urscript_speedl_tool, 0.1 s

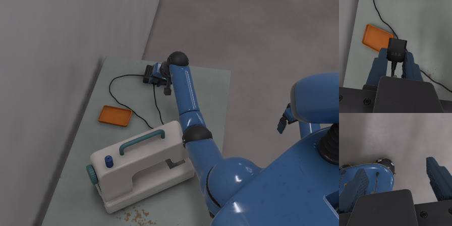R 510 1404 1055, -1 99 10, 91 -3 42, 94. L -62 1253 1168, -41 85 34, 90 44 -3, 27. Base. Camera 1500, 0 78 62, 100 0 0

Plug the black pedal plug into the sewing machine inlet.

speedl(in_tool([0.000, 0.000, 0.000, 0.00, 0.00, 0.00]), a=5) # right
rq_move(0) # right
speedl(in_tool([-0.053, -0.222, 0.012, -0.05, 0.26, 1.15]), a=5) # left
rq_move(255) # left
set_base([0.000, 0.000, 0.00])
